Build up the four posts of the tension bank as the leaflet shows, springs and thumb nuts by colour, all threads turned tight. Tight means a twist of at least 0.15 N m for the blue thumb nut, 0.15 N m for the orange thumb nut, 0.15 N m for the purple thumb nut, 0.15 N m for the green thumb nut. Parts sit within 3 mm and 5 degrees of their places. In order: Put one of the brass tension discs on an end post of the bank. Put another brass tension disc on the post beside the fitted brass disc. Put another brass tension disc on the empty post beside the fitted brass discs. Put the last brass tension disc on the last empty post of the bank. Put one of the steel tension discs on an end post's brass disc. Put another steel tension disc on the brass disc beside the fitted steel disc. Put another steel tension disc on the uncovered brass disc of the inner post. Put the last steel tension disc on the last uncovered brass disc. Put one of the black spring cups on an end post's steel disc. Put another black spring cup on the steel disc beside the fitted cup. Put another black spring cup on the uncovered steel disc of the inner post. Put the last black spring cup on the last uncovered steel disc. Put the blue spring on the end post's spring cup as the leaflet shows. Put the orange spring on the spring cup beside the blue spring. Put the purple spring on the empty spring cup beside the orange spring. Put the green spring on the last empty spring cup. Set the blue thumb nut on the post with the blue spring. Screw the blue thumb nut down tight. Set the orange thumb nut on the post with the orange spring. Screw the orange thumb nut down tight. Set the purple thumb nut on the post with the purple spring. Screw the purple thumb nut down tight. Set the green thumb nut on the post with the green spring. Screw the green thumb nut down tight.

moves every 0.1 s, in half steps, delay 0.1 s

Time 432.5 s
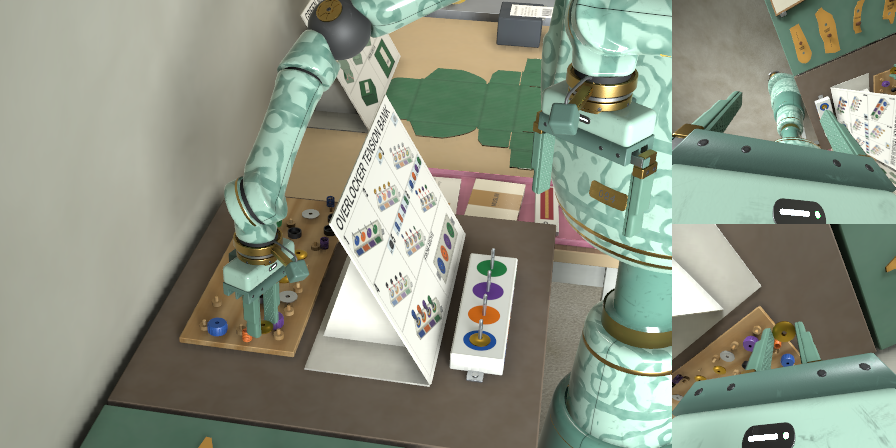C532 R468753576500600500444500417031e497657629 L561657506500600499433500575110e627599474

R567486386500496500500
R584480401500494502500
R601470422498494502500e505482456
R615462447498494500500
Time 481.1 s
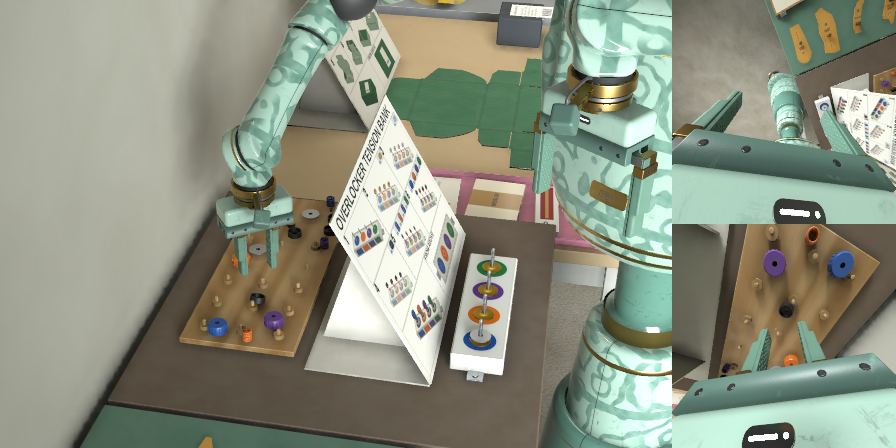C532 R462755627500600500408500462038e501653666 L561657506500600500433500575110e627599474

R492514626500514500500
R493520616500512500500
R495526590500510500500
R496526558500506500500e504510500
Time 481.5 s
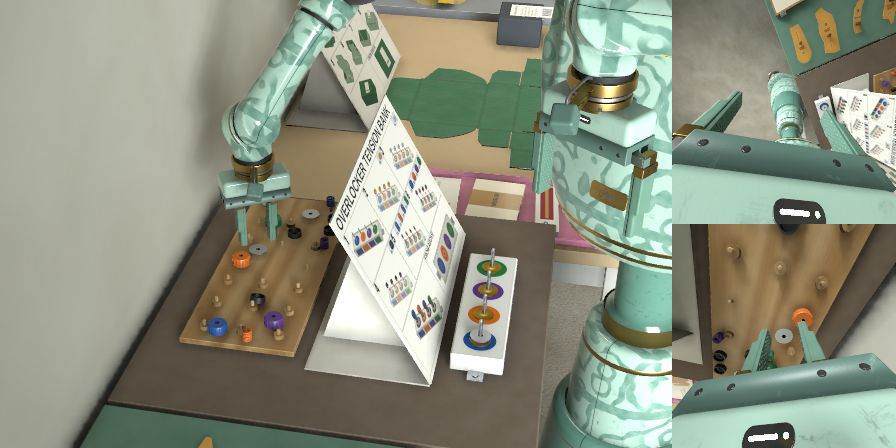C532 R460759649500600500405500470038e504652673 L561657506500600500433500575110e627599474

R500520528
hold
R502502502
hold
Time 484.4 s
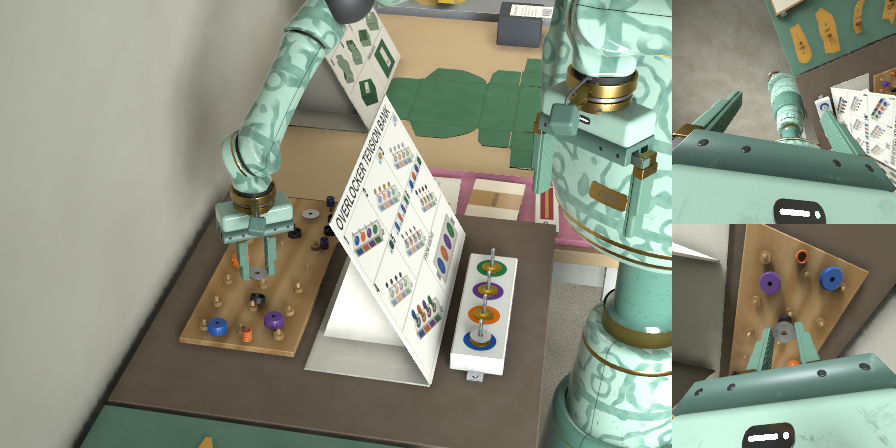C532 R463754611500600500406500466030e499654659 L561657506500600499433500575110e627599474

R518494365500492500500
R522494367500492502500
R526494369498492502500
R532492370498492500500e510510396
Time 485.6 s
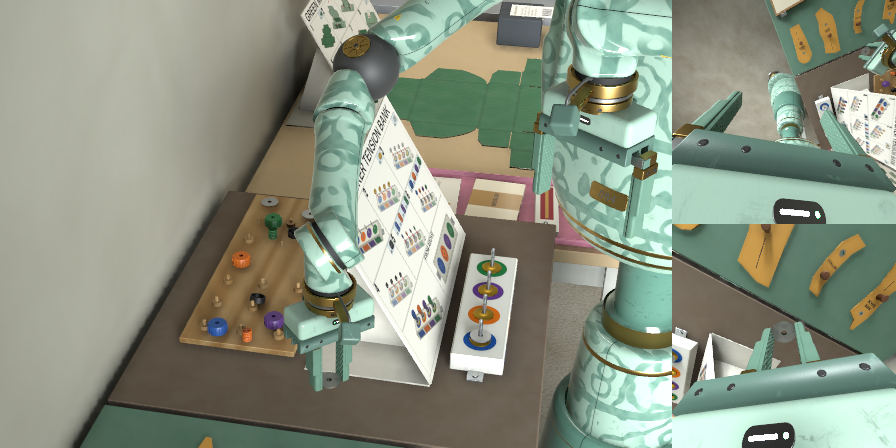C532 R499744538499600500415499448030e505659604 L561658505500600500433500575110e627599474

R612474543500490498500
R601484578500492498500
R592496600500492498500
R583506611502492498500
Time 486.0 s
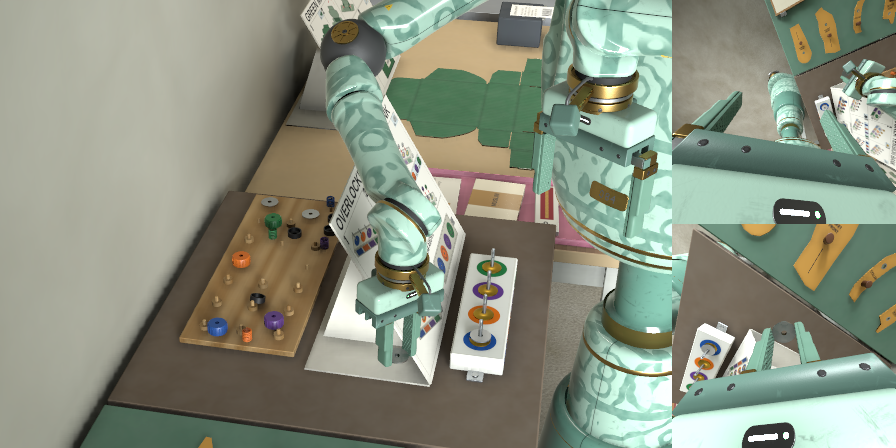C532 R520740551499600499418498442030e500658615 L561657505500600500433500575110e627599474

R579512615502494498500
R577516617502494498500
R575518617502494498500
R573522617500494498500
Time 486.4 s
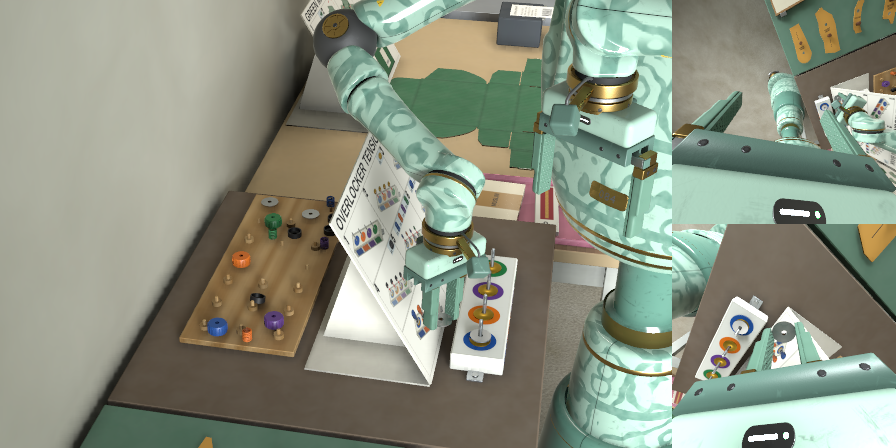C532 R534743571499600499421499439030e498660626 L561658505500600500433500575110e627599474

R571526615500494498500
R566528606500494498500e515524557
R557530592
R540530565502498500500
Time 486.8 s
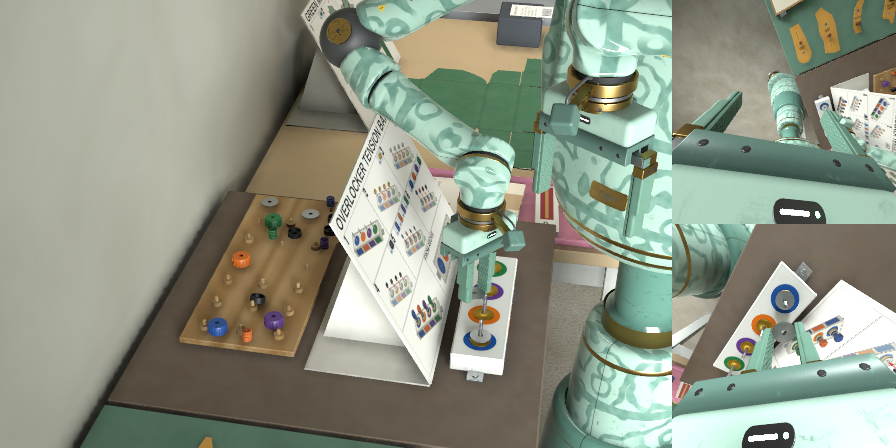C532 R548748594500600499423499436030e500665640 L561657506500600500433500575110e627599474

R526528540502498500500
R511516519
hold
hold
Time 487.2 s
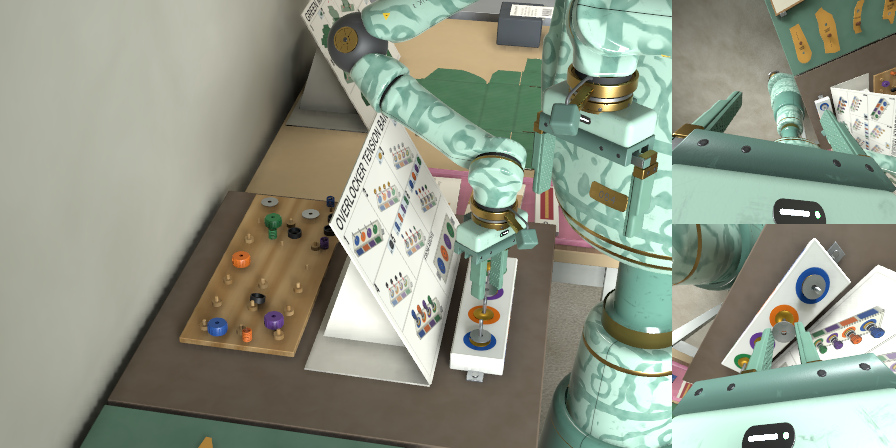C532 R552753601500600500424500435030e503669645 L561657505500600500433500575110e627599474

hold
R500500500
R500500502
R500504502
R500508502
R500510500
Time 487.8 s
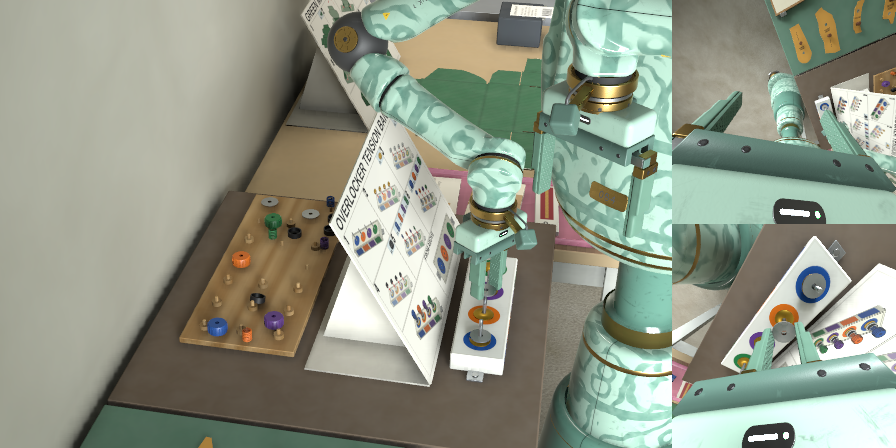C532 R552754602500600500424500435030e503668645 L561657505500600500433500575110e627599474

R500508500
R500508500
R500510502
R500510502
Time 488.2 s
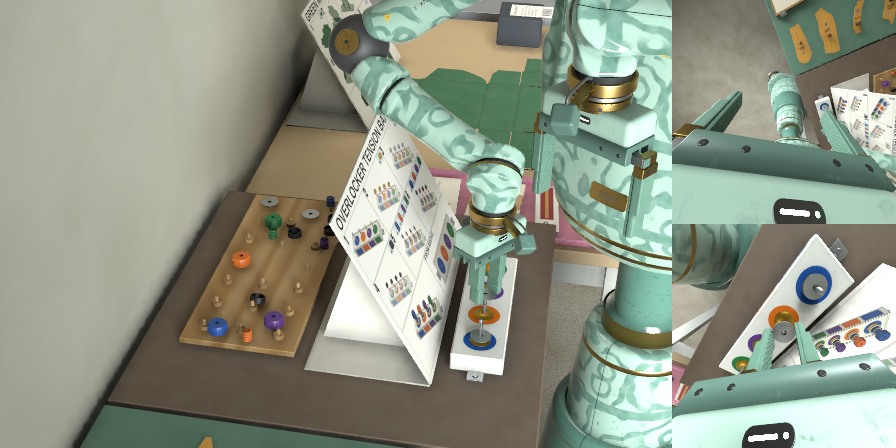C532 R552756602500600500424500435030e504669645 L561657505500600500433500575110e627599474

R502510500
R502510500
R500510500
R500510500
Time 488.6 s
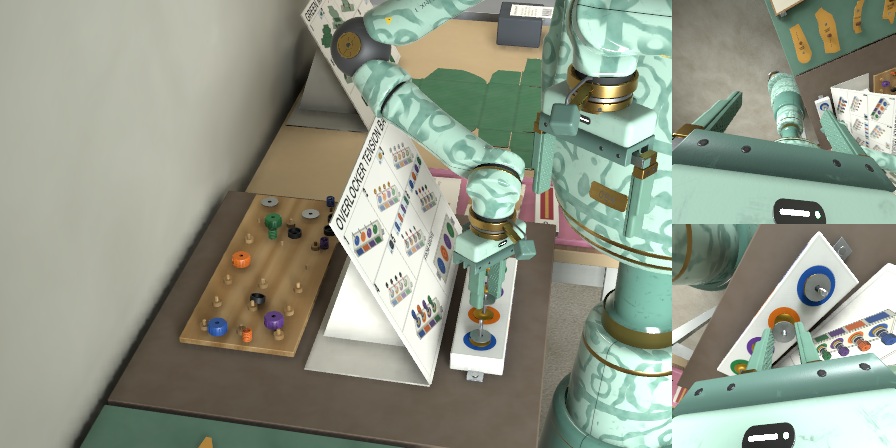C532 R552758602500600500424500435030e504670645 L561657505500600500433500575110e627599474

R500508500
R500500500
hold
hold
hold
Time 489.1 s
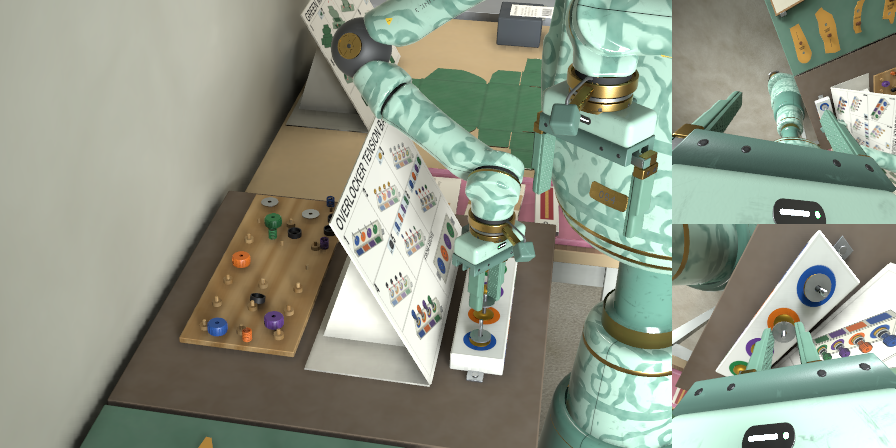C532 R552759602500600500424500435030e505671645 L561657505500600500433500575110e627599474

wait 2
R502498500
hold
R502498498
R502502498
R502506500
R502510502
R500512500
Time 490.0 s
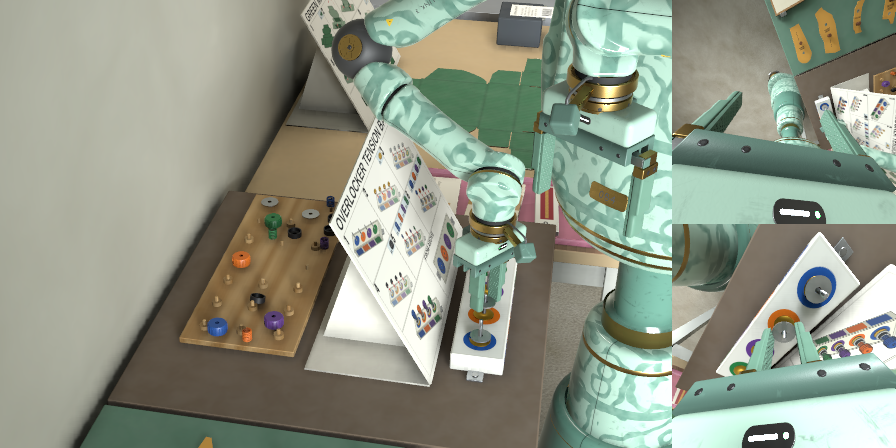C532 R552759601500600500424500435030e505671645 L561657505500600500433500575110e627599474

R500512500
R500510500
R500510502
R500510502
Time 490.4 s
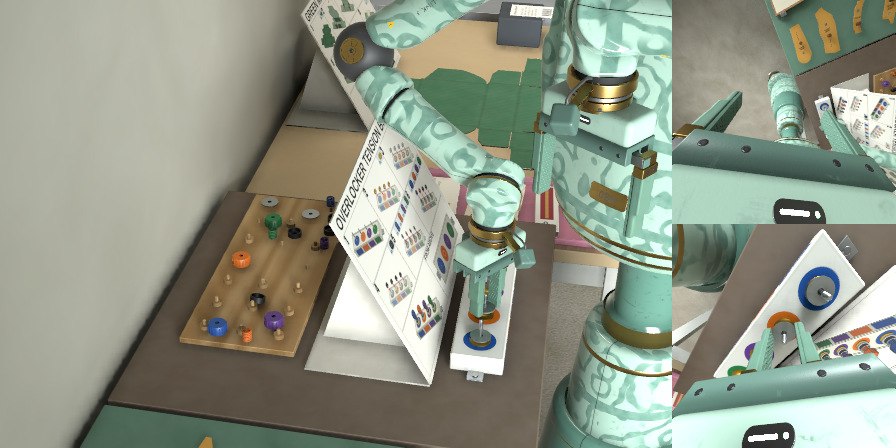C532 R552762601500600500424500435030e506672644 L561657505500600500433500575110e627599474

R500506500
hold
hold
R502500500500500500510
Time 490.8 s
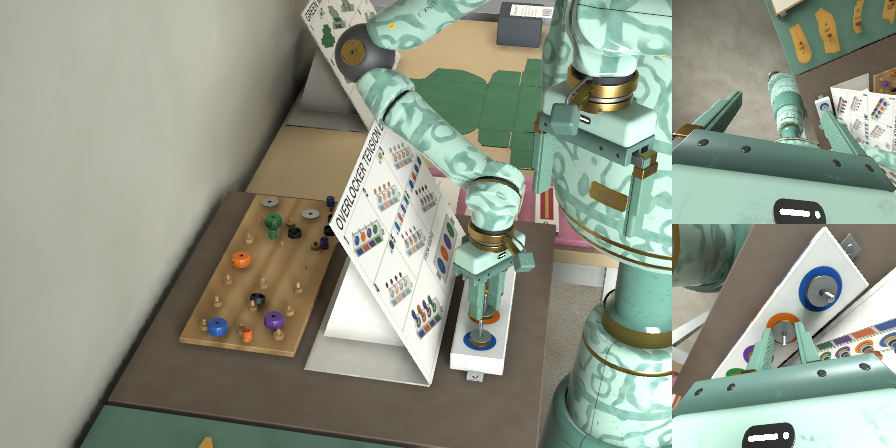C532 R552763601500600500424500435030e506673644 L561657506500600500433500575110e627599474

R502500500500500500508
hold
R500500500
R500492500
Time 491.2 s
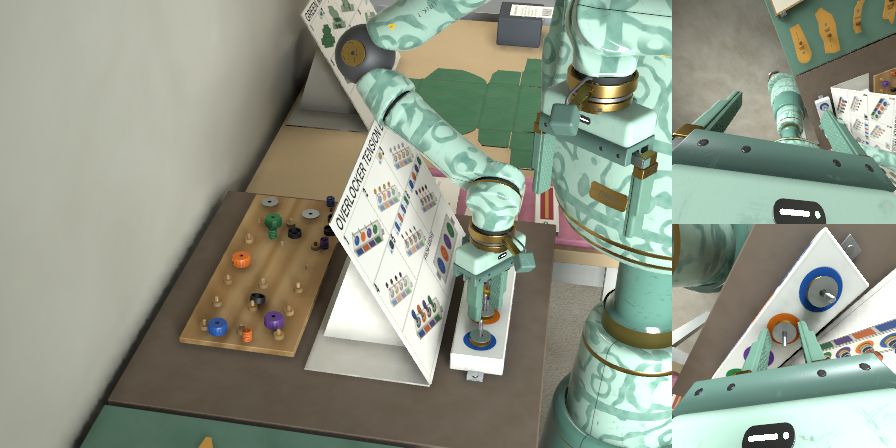C532 R552763601500600500424500435038e506673644 L561657505500600500433500575110e627599474

R500470500
R496448494
R485438477
R471438450
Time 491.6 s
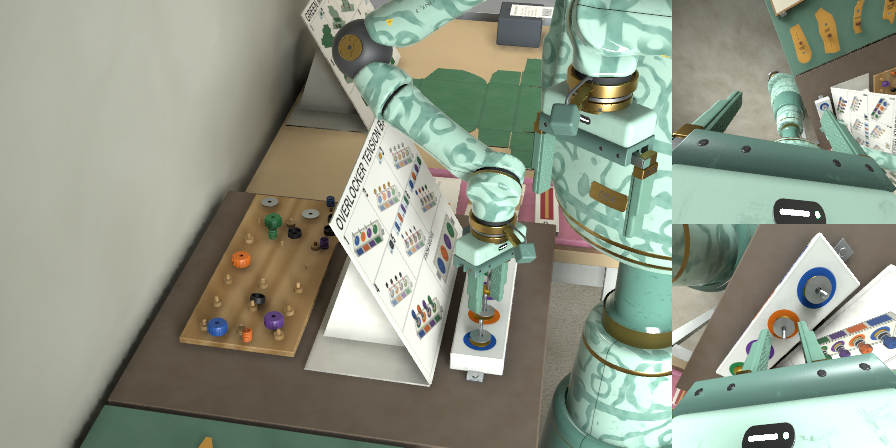C532 R552757601500600500424500435038e505670645 L561657505500600500433500575110e627599474

R451448419
R438458398
R433466388
R431472386
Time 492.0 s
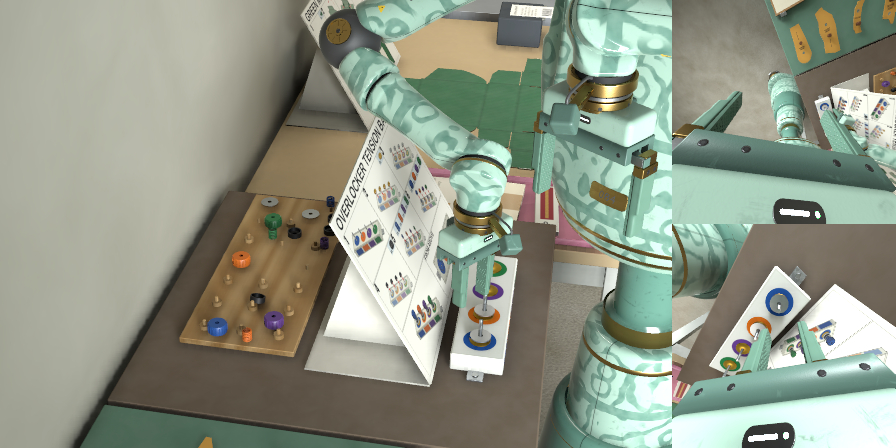C532 R543746586500600500424500435038e500664637 L561657506500600499433500575110e627599474

R431478386
R429482385
R427486385
R420492391500500502500
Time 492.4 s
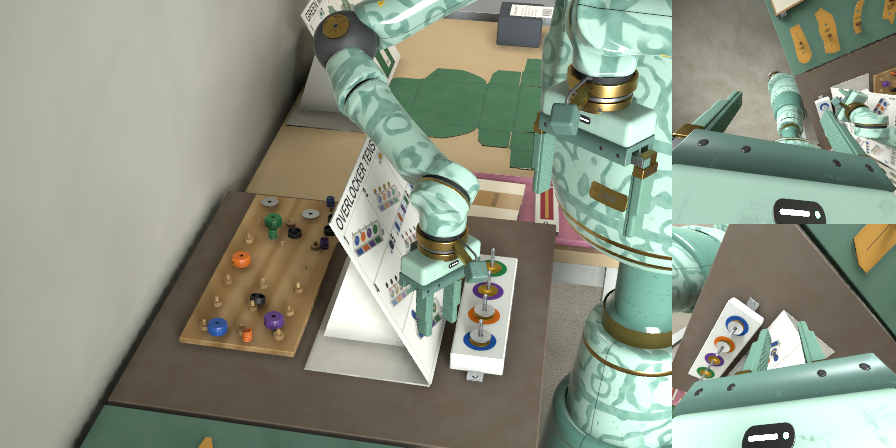C532 R526741559501600500424501435038e499658618 L561657506500600499433500575110e627599474

R412498400
R400508424
R386516459
R378524501
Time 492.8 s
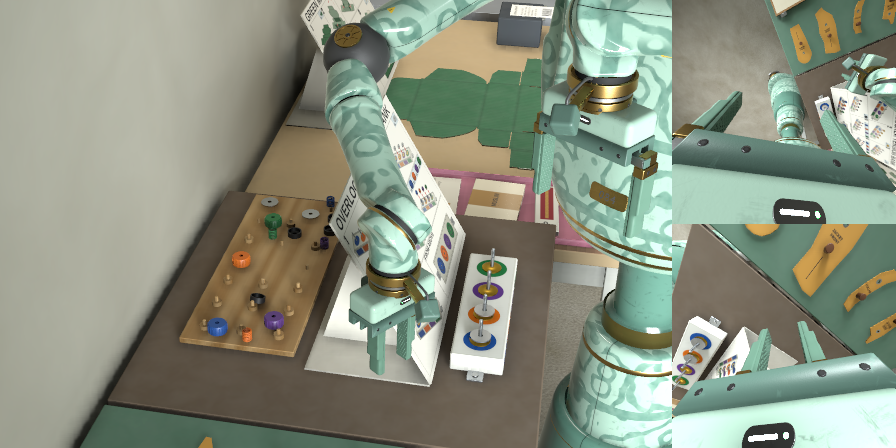C532 R507741540501600501424501435038e504659606 L561658505500600499433500575110e627599474

R375526538
R384526567e486502535
R396524590500500502500
R411522605
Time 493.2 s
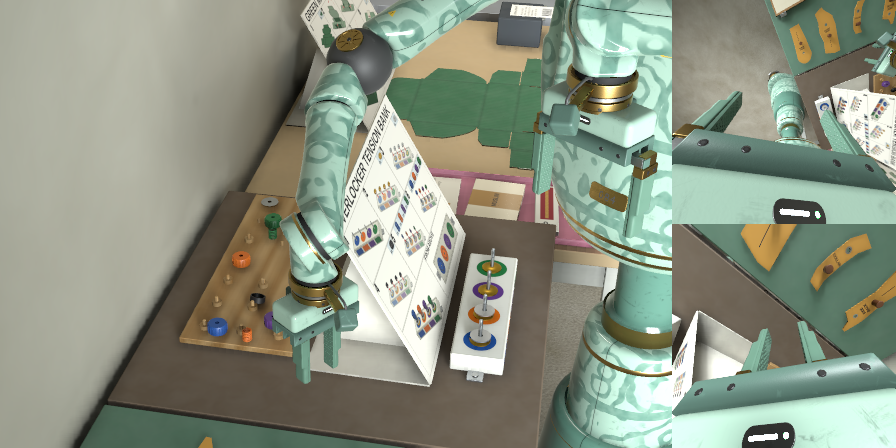C532 R483746548500600500424500435038e502659612 L561657505500600500433500575110e627599474

R431520618
R448516625
R466514632500500500500
R478512635
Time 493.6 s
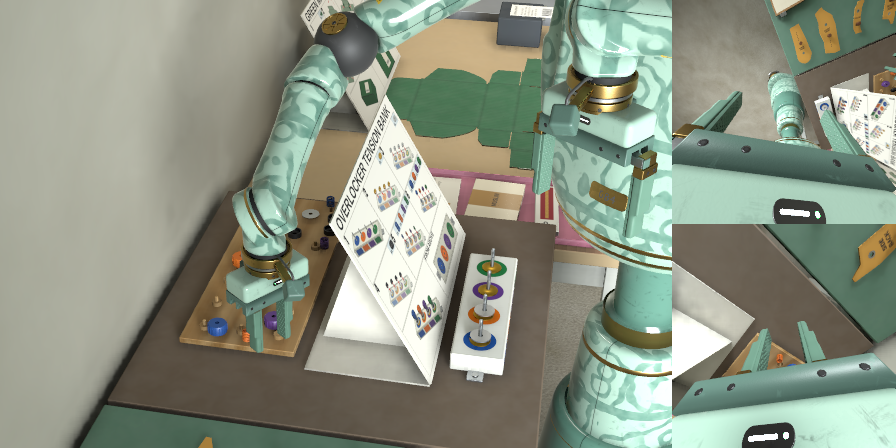C532 R470750569500600500424500435038e498660626 L561658505500600500433500575110e627599474

R490510638e493478610
R500508638
R508508637
R514506637
